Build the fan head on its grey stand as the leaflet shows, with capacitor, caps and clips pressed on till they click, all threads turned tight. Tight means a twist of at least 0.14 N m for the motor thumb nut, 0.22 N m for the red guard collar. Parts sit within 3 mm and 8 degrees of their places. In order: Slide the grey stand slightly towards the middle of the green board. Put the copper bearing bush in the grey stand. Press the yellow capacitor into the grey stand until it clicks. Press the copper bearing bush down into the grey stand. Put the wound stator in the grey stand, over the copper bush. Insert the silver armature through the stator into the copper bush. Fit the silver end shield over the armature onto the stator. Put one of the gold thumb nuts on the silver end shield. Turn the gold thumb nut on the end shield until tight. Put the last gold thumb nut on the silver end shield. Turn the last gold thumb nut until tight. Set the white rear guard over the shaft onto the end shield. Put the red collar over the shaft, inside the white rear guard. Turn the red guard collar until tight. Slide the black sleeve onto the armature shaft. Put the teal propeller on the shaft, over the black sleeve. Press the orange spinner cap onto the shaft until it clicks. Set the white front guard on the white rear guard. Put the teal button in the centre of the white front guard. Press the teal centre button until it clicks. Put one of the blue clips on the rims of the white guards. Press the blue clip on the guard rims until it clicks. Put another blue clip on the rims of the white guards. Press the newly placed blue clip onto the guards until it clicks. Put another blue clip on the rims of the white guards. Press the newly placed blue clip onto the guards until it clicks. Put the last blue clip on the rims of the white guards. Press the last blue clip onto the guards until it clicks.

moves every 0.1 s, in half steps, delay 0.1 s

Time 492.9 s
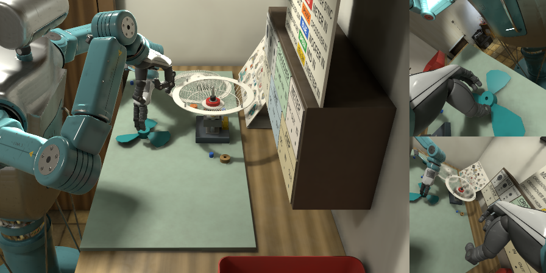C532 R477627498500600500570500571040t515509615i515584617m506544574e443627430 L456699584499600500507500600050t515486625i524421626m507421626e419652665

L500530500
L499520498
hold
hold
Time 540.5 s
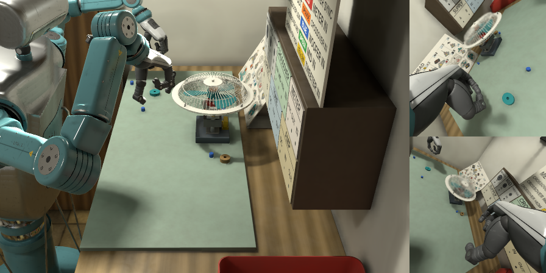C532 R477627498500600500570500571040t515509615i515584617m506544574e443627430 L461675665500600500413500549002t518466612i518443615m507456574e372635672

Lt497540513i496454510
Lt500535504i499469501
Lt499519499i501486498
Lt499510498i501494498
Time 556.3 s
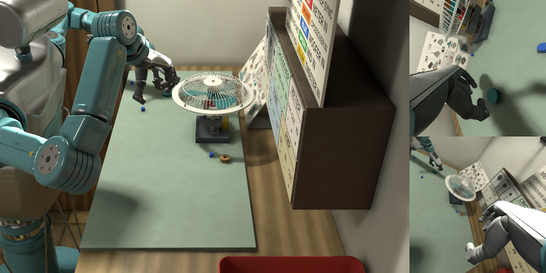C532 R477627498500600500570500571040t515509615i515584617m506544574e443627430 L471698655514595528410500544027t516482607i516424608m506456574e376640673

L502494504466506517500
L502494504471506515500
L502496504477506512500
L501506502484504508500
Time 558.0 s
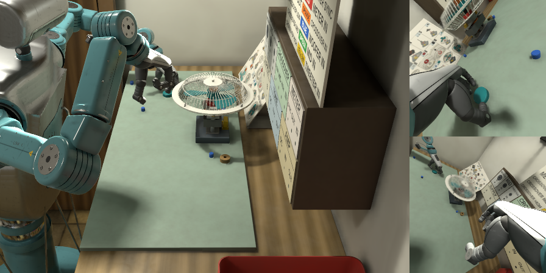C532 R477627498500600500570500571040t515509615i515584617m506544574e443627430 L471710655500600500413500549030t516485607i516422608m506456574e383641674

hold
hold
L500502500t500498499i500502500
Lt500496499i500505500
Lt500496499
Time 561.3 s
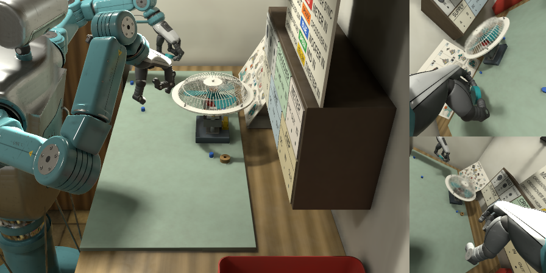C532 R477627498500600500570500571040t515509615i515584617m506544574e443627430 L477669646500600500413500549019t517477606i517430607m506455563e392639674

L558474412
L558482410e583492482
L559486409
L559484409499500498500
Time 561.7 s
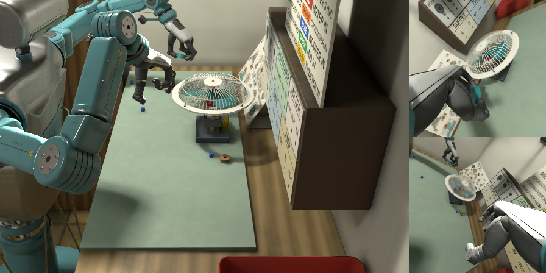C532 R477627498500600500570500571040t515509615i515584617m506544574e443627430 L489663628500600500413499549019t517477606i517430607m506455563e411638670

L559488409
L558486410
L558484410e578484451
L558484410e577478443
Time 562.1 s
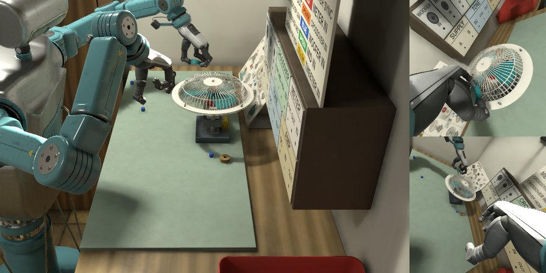C532 R477627498500600500570500571040t515509615i515584617m506544574e443627430 L501660608500600500413500549019t517477606i517430607m506455563e429636660

L553486419
L542490434
L526504458
L512514480
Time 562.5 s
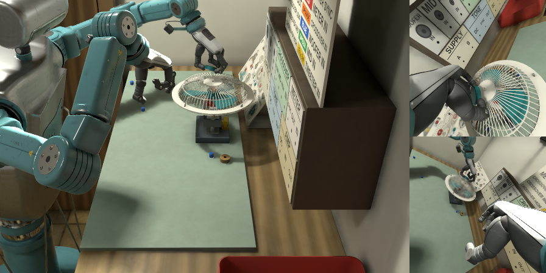C532 R477627498500600500570500571040t515509615i515584617m506544574e443627430 L512658592500600500413500549019t517477606i517430607m506455563e441634649

L504512494
hold
hold
hold
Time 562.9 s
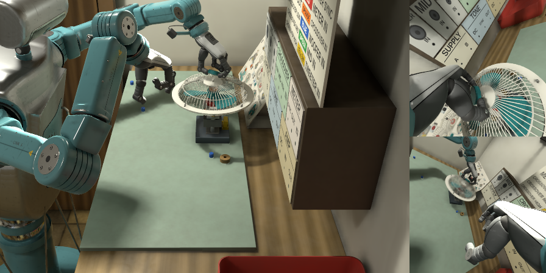C532 R477627498500600500570500571040t515509615i515584617m506544574e443627430 L512660590500600500413500549019t517477606i517430607m506455563e441634649

hold
L500494500
L500486500
L500470500
L496462506
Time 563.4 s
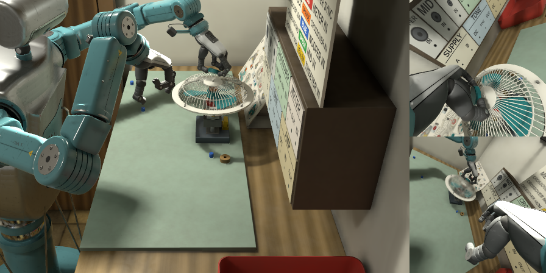C532 R477627498500600500570500571040t515509615i515584617m506544574e443627430 L513657590500600500413500549019t517477606i517430607m506455563e441633649

L484478526504500498500
L470502551505500497500
L460518567507500496500
L458526571507500496500
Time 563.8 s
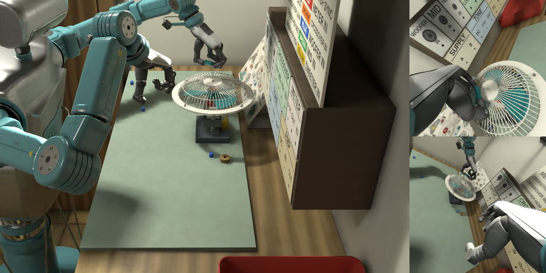C532 R477627498500600500570500571040t515509615i515584617m506544574e443627430 L507655600502600503413500549019t517477606i517430607m506455563e435634655

L457530569507500496500
L455530570507500496500
L456530572507500496500
L456530572507500496500
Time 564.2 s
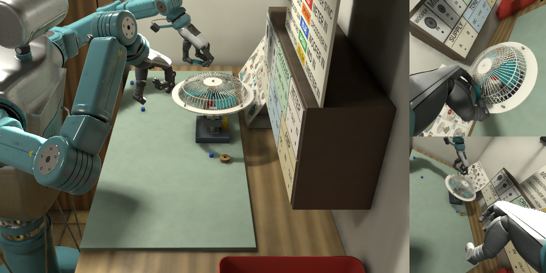C532 R477627498500600501570500571040t515509615i515584617m506544574e443627430 L498662615506599509413501549019t517477606i517430607m506455563e421638665

L456530572508500498500
L456530572508500498500
L458530571507500496500
L456532572507500496500
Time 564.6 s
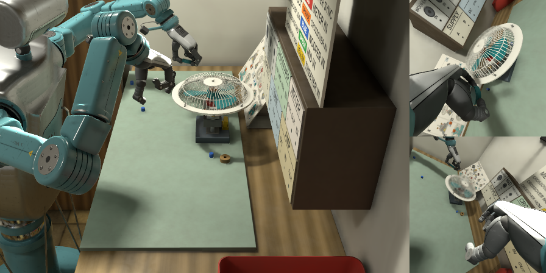C532 R477627498500600501570500571040t515509615i515584617m506544574e443627430 L489668631509599514413501549019t517477606i517430607m506455563e404640672

L456532572508500498500
L458532571508500498500
L458538568507500496500
L461544565507500496500e429502502
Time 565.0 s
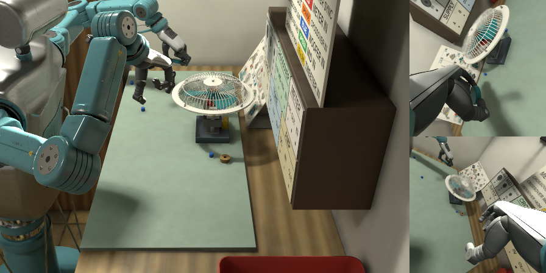C532 R477627498500600501570500571040t515509615i515584617m506544574e443627430 L480676646511597519413500549019t517477606i517430607m506455563e388639674

L465556556507500496500e437504500
L472566546505500497500e452506498
L478572536504500498500
L485578523502500499500
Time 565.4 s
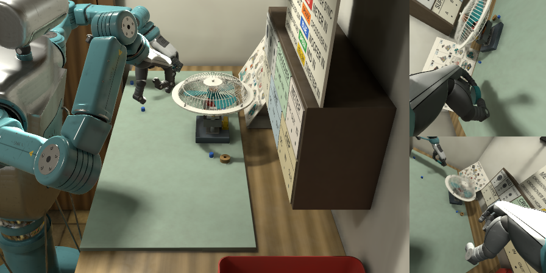C532 R477627498500600500570499571040t515509615i515584617m506544574e443627430 L473689657513596523413500549019t517477606i517430607m506455563e377640674

L493578513
L496574506
L498562501
L500550500
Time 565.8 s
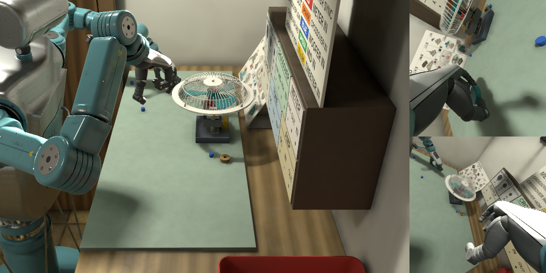C532 R477627498500600500570500571040t515509615i515584617m506544574e443627430 L472704659513596523413500549019t517477606i517430607m506455563e377640674

L500534500
L502520499
L499512498
L500508500
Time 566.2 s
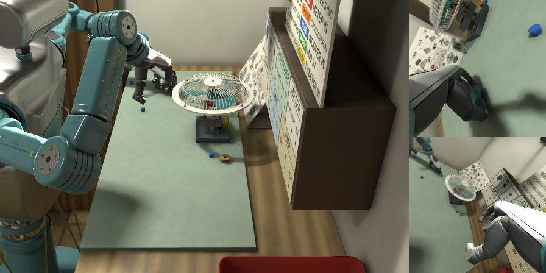C532 R477627498500600500570500571040t515509615i515584617m506544574e443627430 L472710658514596523413500549019t517477606i517430607m506455563e379641674

L500506500
L500506500t501496499i500505499
L500504500t500499500i500502500
Lt500501500i500499500
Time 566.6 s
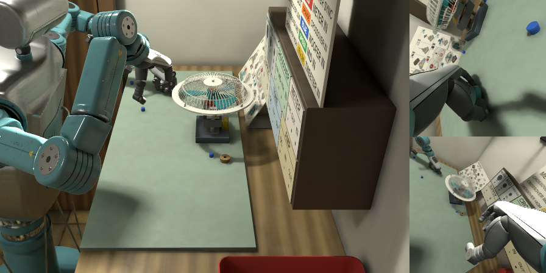C532 R477627498500600500570500571040t515509615i515584617m506544574e443627430 L472711658514596523413500549019t517477606i517430608m506455563e379641674

hold
Lt499502500i500498500
Lt499503500i500498500
Lt499506500i499494500m500500502
Lt498508503i498491503m500501506
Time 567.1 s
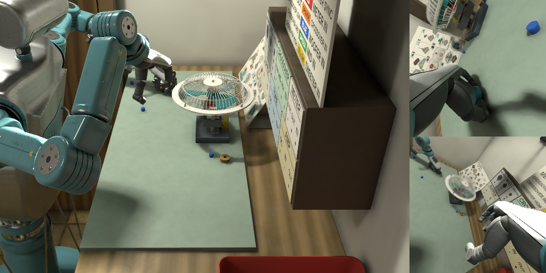C532 R477627498500600500570500571040t515509615i515584617m506544574e443627430 L472711658514596523413500549024t516480606i517427607m506455563e379641674

Lt499506503i498491504m500500506
Li498492503m500500506
Li499494502m500500505
Li499495502m500501504
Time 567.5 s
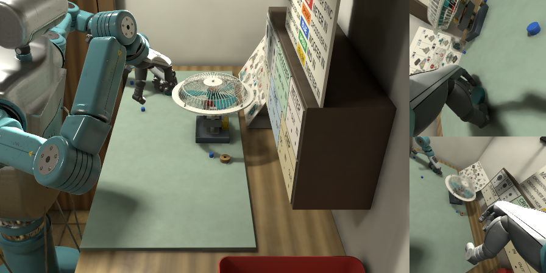C532 R477627498500600500570500571040t515509615i515584617m506544574e443627430 L472710658514596523413501549034t515487609i515419610m506456571e379641674

hold
hold
L500496500i499498501m500500501
L501484502
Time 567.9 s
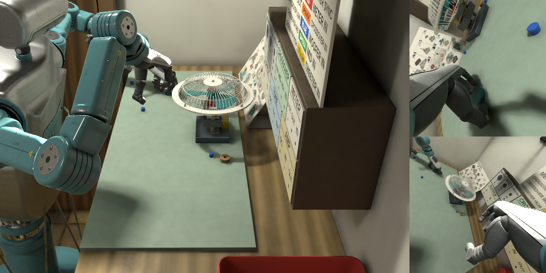C532 R477627498500600500570500571040t515509615i515584617m506544574e443627430 L472710658514596523413501549035t515487609i515417611m506457574e379641674

L502474504496500505500i500501500
L502470504488500508500i501503499
L502472504480500510500
L502476504474500511500i500502499
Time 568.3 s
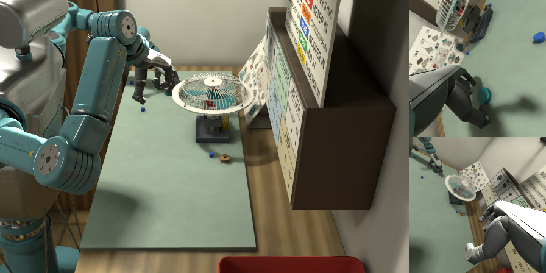C532 R477627498500600500570500571040t515509615i515584617m506544574e443627430 L472704659509598515413500549034t515487609i515419611m506457574e379640674

L503480505476502510500
L504482503479502508500
L503488501488500506500
L501492502493500504500
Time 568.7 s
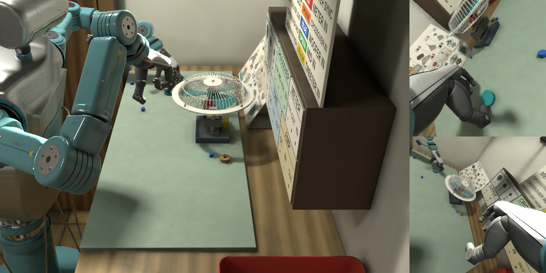C532 R477627498500600500570500571040t515509615i515584617m506544574e443627430 L473701659503600501413502550034t515487609i515419610m506457574e381641674

L501496502496500502500
L500500500
hold
hold
hold
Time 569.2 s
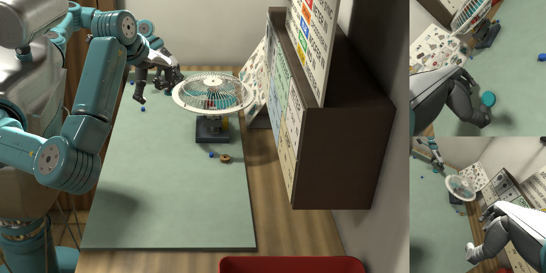C532 R477627498500600500570500571040t515509615i515584617m506544574e443627430 L473700659502600499413502550034t515487609i515419610m506457574e382641674

Lt501501503i500497505
Lt502508510i499489512
Lt502516514i500481513
Lt498520510i501484508
Lt499515503i501489501
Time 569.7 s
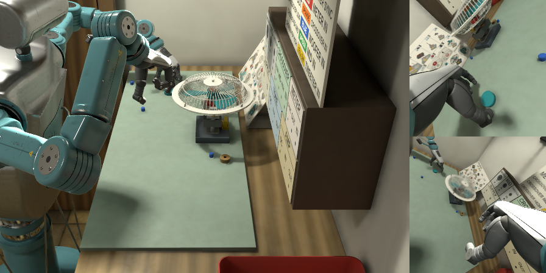C532 R477627498500600500570500571040t515509615i515584617m506544574e443627430 L473700659502600499413502550060t516503624i515399625m506457574e382641674

Lt499509499
hold
hold
Lt500499501i500502501
Lt500489501i500507501
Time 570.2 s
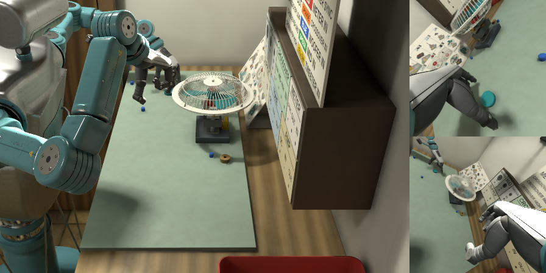C532 R477627498500600500570500571040t515509615i515584617m506544574e443627430 L473700659502600499413502550070t515512623i515397625m506457574e382641674

Lt500484501i500512500
Lt500487501i500512500
Li500510500
Lt500496498i500512500
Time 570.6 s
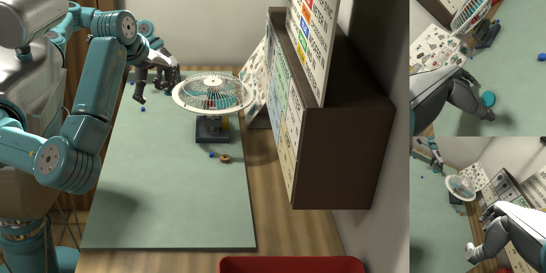C532 R477627498500600500570500571040t515509615i515584617m506544574e443627430 L473700659502600499413502550048t516496625i515411625m506457574e382641674

Lt500492499i500505500
Lt500490500i500504500
Lt500498500i500503500
Lt500496500i501509499m500500498
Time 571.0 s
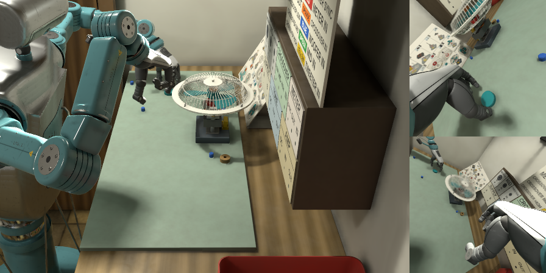C532 R477627498500600500570500571040t515509615i515584617m506544574e443627430 L473700659502600499413502550035t515488624i515419626m506457574e382641674

Li500501500m499500500
Lt500496500i500503500
Lt500499500i500497500m500500501
Li500498500
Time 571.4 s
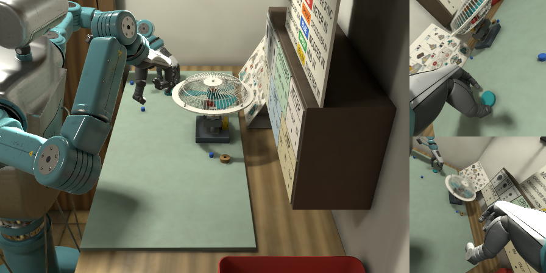C532 R477627498500600500570500571040t515509615i515584617m506544574e443627430 L473700659502600499413502550030t515485624i516423625m506457574e382641674

hold
hold
L500506500
L500512500
L500522500
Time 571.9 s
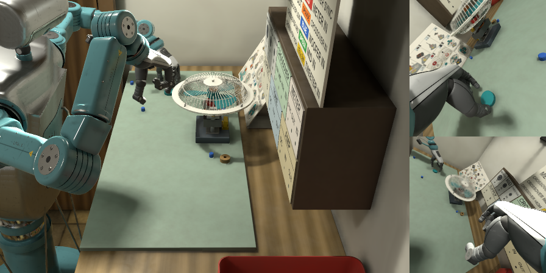C532 R477627498500600500570500571040t515509615i515584617m506544574e443627430 L473702659502600499413502550031t515485624i515421625m506457574e382641674

L498528501498498501500
L498526501
L499518498
hold
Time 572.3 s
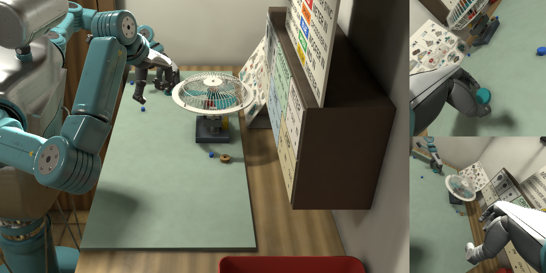C532 R477627498500600500570500571040t515509615i515584617m506544574e443627430 L472707659502600498413502549031t515485624i515421625m506457574e383641674

L500502500
hold
Lt500495500i500505500
L500502500499500498500
Lt500495500i500505500
Lt500495500i500505500
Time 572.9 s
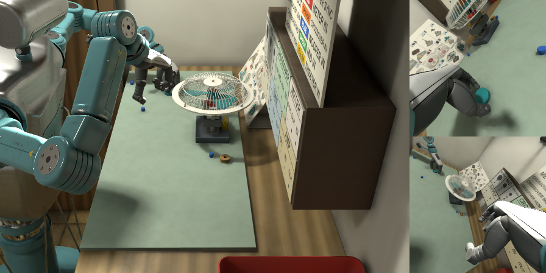C532 R477627498500600500570500571040t515509615i515584617m506544574e443627430 L472707659502600498413503549027t515483624i515426625m506457574e383641674

Li500505500
Lt500495500i500505500
Lt500498500i500501500
Lt500494499i500504499m500500499
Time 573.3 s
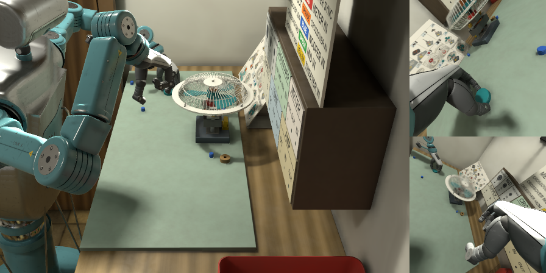C532 R477627498500600500570500571040t515509615i515584617m506544574e443627430 L472707659502600498413503549024t515482625i515430626m506457574e383641674

Lt500490498i500508498m500500497
Lt501488498i501510498
Lm500500497
Lt500489498i501511498m500500497
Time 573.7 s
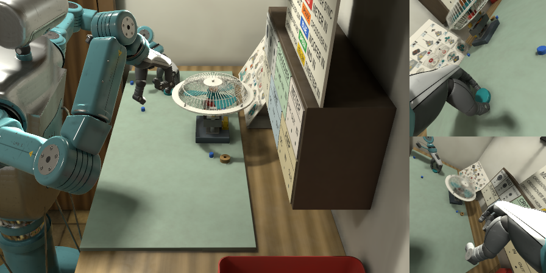C532 R477627498500600500570500571040t515509615i515584617m506544574e443627430 L472707659502600498413503549022t515481624i515430625m506457571e383641674

Lm500500497
Li501510498m500500497
hold
Lm500500497
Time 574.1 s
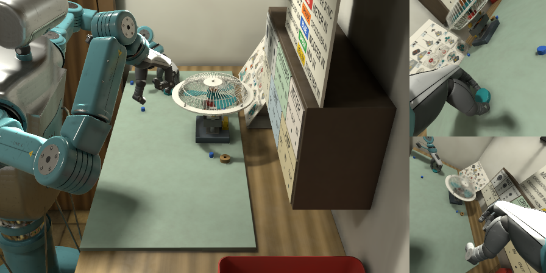C532 R477627498500600500570500571040t515509615i515584617m506544574e443627430 L472707659502600498413503549022t515480624i515431625m506456568e383641674

hold
Lm500500497
hold
hold
L500496500m500499499
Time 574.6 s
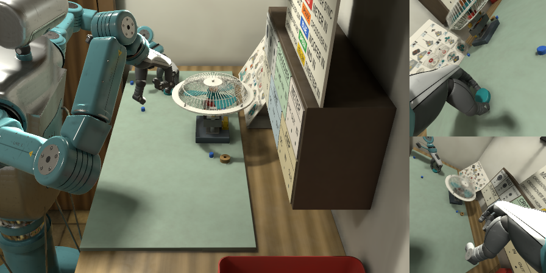C532 R477627498500600500570500571040t515509615i515584617m506544574e443627430 L472707659502600498413503549022t515480624i515431625m506456564e383641674

L500490500t500490499i501509498
L500486500t500491499m500499499
L500486500i501508498
L502490499
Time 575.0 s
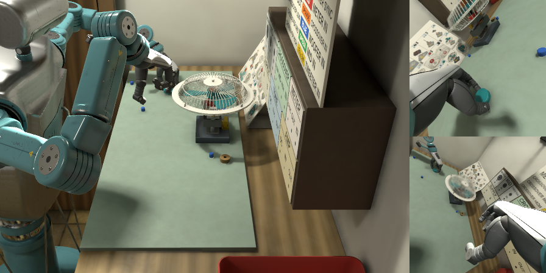C532 R477627498500600500570500571040t515509615i515584617m506544574e443627430 L472705659502600498413503549022t515480624i515431625m506455563e382641674

hold
L500500500
hold
Lt500492499
hold
L500498500
L500488500
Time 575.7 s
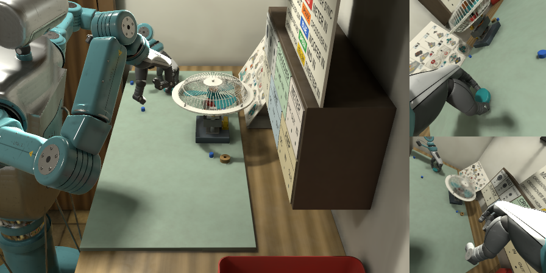C532 R477627498500600500570500571040t515509615i515584617m506544574e443627430 L472704659503600498413503549022t515480624i515431625m506455563e382641674

L500476500
L500452500
L500430500
L500410500
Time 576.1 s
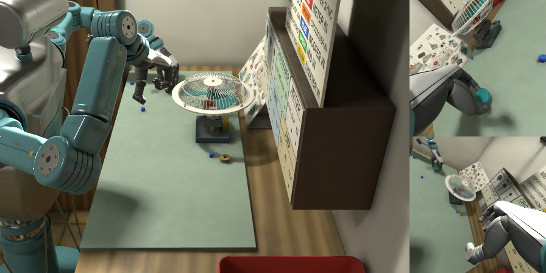C532 R477627498500600500570500571040t515509615i515584617m506544574e443627430 L472696659503600498413503549022t515480624i515431625m506455563e380640674

L503398496
L507394487
L516398474
L528414454
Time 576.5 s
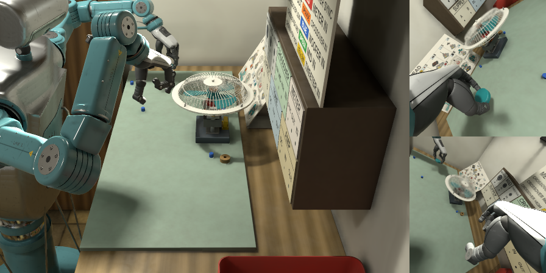C532 R477627498500600500570500571040t515509615i515584617m506544574e443627430 L473675657503600498413503549022t515480624i515431625m506455563e383639674

L539430435
L547452420
L552470413
L557480408e580490486
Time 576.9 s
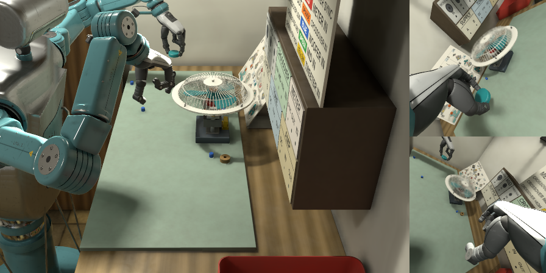C532 R477627498500600500570500571040t515509615i515584617m506544574e443627430 L482662643502600498413503549022t515480624i515431625m506455563e398639673

L557484408e584484480
L556484407
L557486408
L555484409500500500500
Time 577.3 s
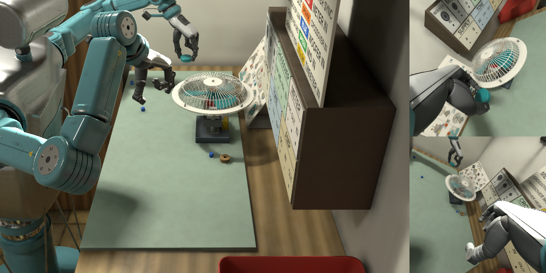C532 R477627498500600500570500571040t515509615i515584617m506544574e443627430 L494658623502600498413503549022t515480624i515431625m506455563e416636667

L552484408
L556484407
L555486409e576478441
L549486419e560480447
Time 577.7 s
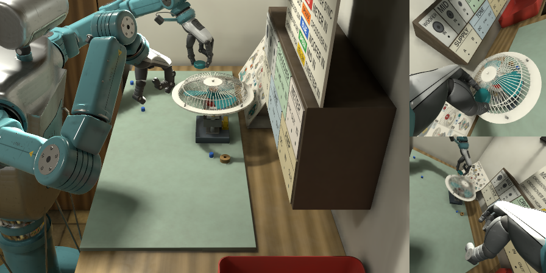C532 R477627498500600500570500571040t515509615i515584617m506544574e443627430 L506655603501600499413502549022t515480624i515431625m506455563e434633656

L540490433e548486453
L527504455
L514512479
L502512495
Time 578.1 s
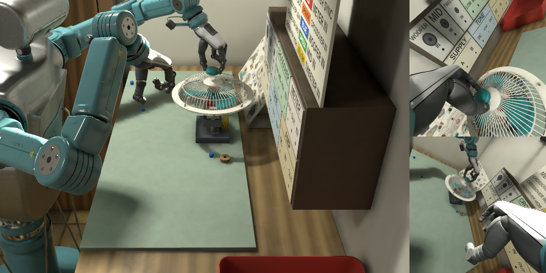C532 R477627498500600500570500571040t515509615i515584617m506544574e443627430 L513654590502600499413502549022t515480624i515431625m506455563e441631649

hold
hold
hold
hold
L500504500
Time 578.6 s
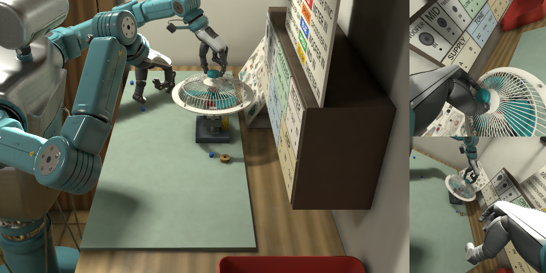C532 R477627498500600500570500571040t515509615i515584617m506544574e443627430 L513655590502600498413503549022t515480624i515431625m506455563e441632649

L498510501
L498514501499500498500
L498516501
L500514500
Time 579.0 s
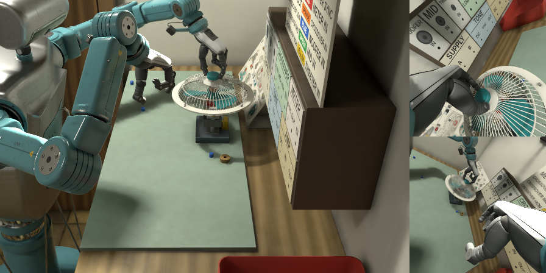C532 R477627498500600500570500571040t515509615i515584617m506544574e443627430 L513657590503600498413503549022t515480624i515431625m506455563e440633650

L500514500
L500512500
hold
hold
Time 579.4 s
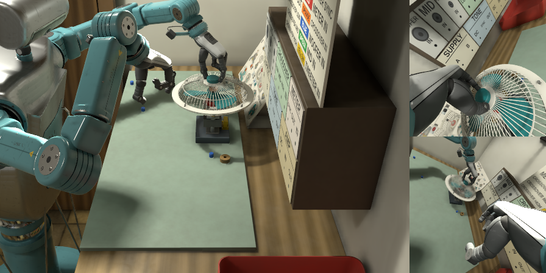C532 R477627498500600500570500571040t515509615i515584617m506544574e443627430 L513660590503600498413504549022t515480624i515431625m506455563e440634650

hold
Lt500496499i500504499
Lt499500500i500500501
Lt500501500i500499500
Lt500502500i500499500
Lt500502500i500498499
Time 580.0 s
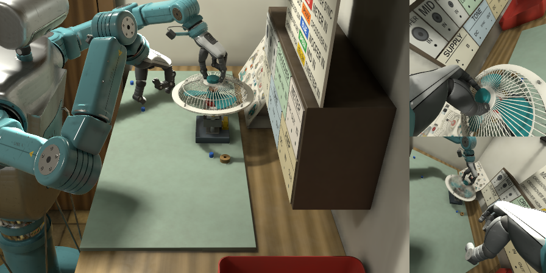C532 R477627498500600500570500571040t515509615i515584617m506544574e443627430 L513660590503600498413503549025t515482624i515429626m506455563e440634650

Lt500503500i500497500
Lt500504500i500493500m500501504
Lt500502500m500501506
Lt501501500m500500506
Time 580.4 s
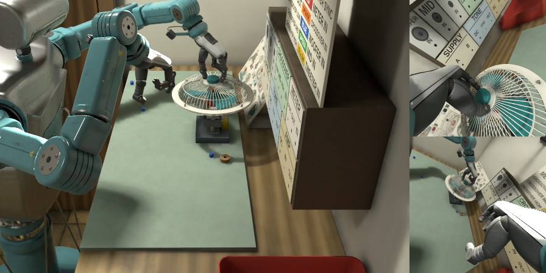C532 R477627498500600500570500571040t515509615i515584617m506544574e443627430 L513660590503600498413503549030t514485624i515424625m506456565e440634650

Lm500500506
L498492501501500502500m500500506
L496476502503500505500
L497472499504502507500t500494500i501505500
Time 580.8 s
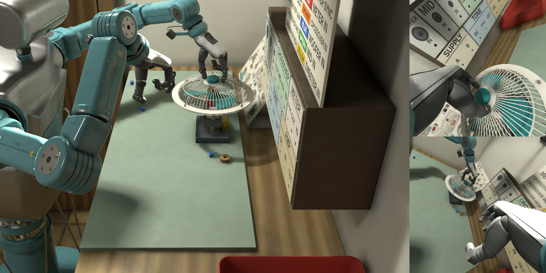C532 R477627498500600500570500571040t515509615i515584617m506544574e443627430 L513658590502600499413502549032t515486624i515422625m506456573e441633650

L499484498t500495500
L500496500t500495500i500505500
Lt500496500i500505500
Lt500496500i500504500
